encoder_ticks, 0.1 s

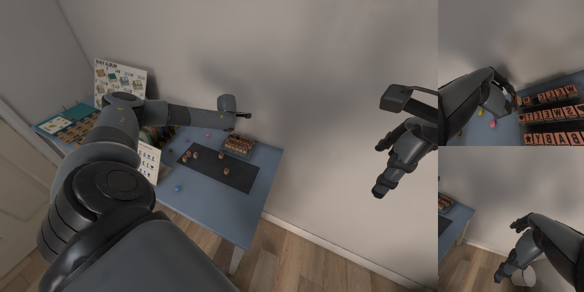R joints 94 67 -55 120 -99 94 -107, 441 -53 382, 0 0 -100, 100 0 0, 96, tips 17 -13 122, 29 106 123, 6 107 125, -18 107 121. L joints 48 74 -69 90 44 -53 79, 650 434 74, -2 0 -100, -85 -53 2, 2, tips 17 -33 123, 25 -59 124, 6 -45 63, -14 -42 56. Torso joints 665. Camera 112 52 621, 53 45 -72, 65 -76 0
3115,2813,1419,3416,920,3120,831,96,17,-13,122,29,106,123,6,107,125,-18,107,121,2592,2889,1266,3070,2554,1443,2943,2,17,-33,123,25,-59,124,6,-45,63,-14,-42,56,665

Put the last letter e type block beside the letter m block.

3114,2813,1419,3416,921,3120,831,96,17,-13,122,29,106,124,6,107,125,-18,107,121,2590,2884,1265,3065,2544,1447,2949,0,21,-47,119,24,-45,119,6,-45,63,-13,-42,57,665
